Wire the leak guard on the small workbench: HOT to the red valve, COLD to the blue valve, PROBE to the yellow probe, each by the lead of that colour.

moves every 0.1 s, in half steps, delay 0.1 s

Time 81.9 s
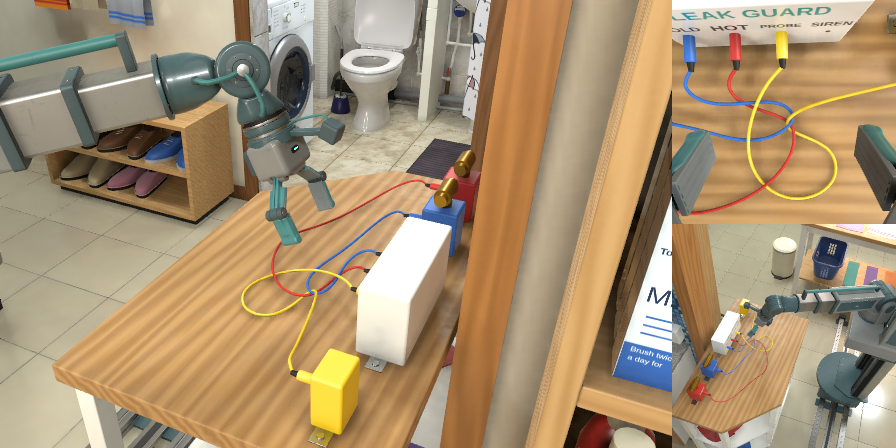C531 R492610436539590482458500409096e447564440

R459474519
hold
R492496504
hold
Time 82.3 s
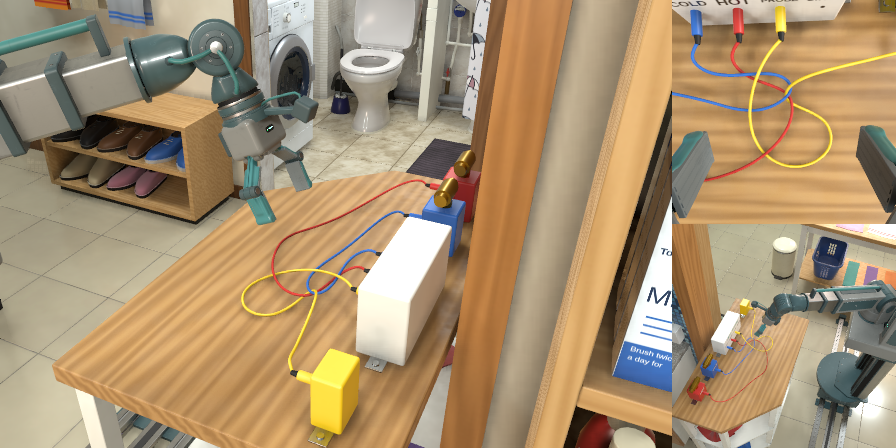C531 R485606439539590482458500409096e439560443

hold
hold
hold
hold
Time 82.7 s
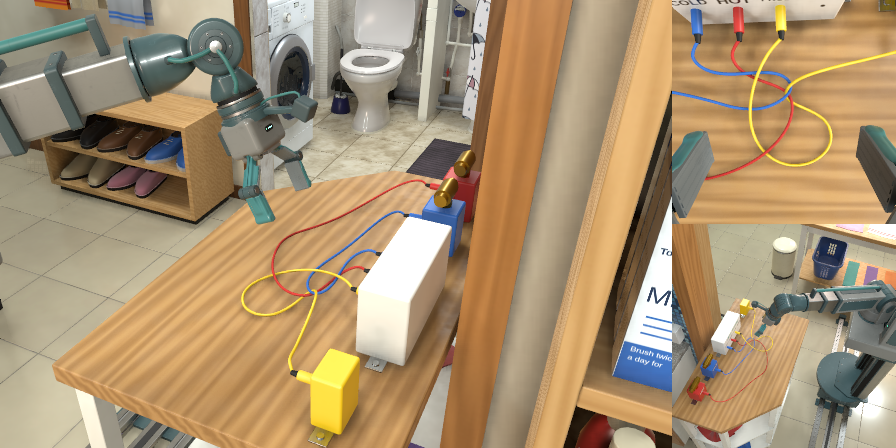C531 R485606439538591482458500409096e439560443

hold
hold
hold
hold
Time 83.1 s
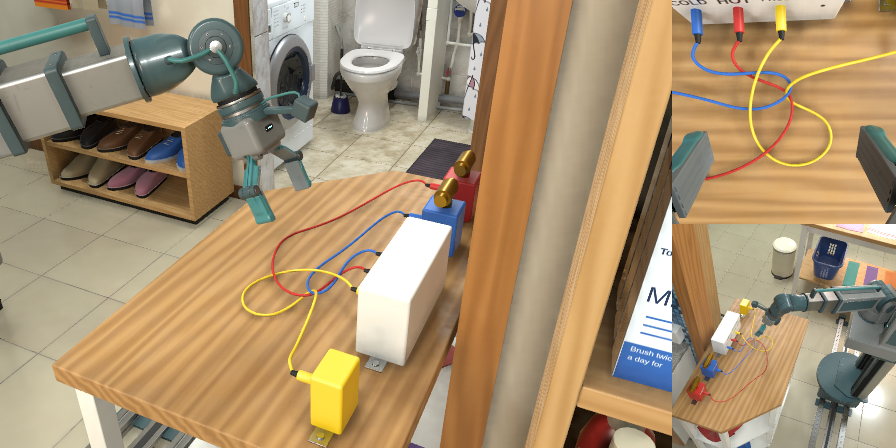C531 R485606439538591482458500409096e439560443

done
